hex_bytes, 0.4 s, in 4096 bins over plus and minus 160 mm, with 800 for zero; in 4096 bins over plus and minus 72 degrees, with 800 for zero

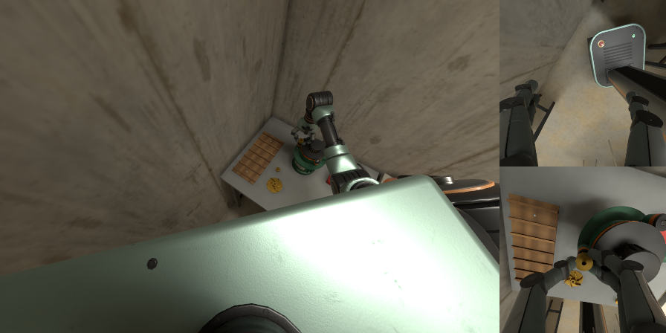R 248 672 467, 0 100 -1, 94 0 -34, 14, tips 0 -16 145, 12 15 146, -12 15 146. L -272 813 -107, 0 100 0, 100 0 -4, 126, tips 0 75 146, 12 -74 147, -12 -74 147. Base. Camera 867, 0 90 44, 100 0 0

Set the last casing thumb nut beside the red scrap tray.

7EB7FD7FF7F27FE29DFF080080F809800800800800800800800800800800800800000800800800800800800800800800800800800
